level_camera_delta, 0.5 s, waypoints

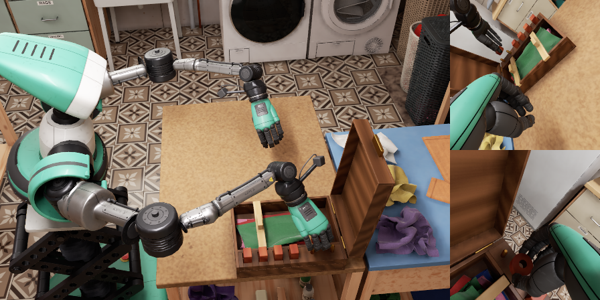R 206 1048 743, 18 98 11, 52 0 -85, 31, tips 15 23 125, 21 69 126, 4 69 125, -12 63 121, -28 65 110. L 91 1029 1088, 25 97 -3, -11 6 99, 4, tips 15 -38 125, 21 -56 125, 4 -56 125, -12 -57 121, -27 -59 109. Base. Camera 1171, -3 70 72, 100 4 0

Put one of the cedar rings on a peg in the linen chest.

R532512501500510499486t501518496i499488497m501496499r500500500l500501500 L500500501500500500501t500500500i500500500m500500500r500500500l500500500 B500500500
